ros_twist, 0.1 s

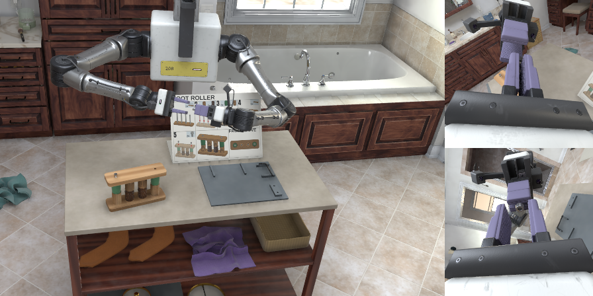R 515 -13 391, 34 94 0, 47 -17 -86, 28. L 525 40 386, -35 -94 1, -81 30 -50, 5. Base. Camera 2155 -99 1281, -83 12 -54, 9 99 9

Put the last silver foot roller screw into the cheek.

right_twist: {linear: {x: 0.028, y: 0.079, z: -0.004}, angular: {x: 0.00, y: 0.00, z: 0.00}}
right_gripper: {position: 0.000}
left_twist: {linear: {x: 0.000, y: 0.000, z: 0.000}, angular: {x: 0.00, y: 0.00, z: 0.00}}
left_gripper: {position: 0.000}
cmd_vel: {linear: {x: 0.000, y: 0.000}, angular: {z: 0.00}}
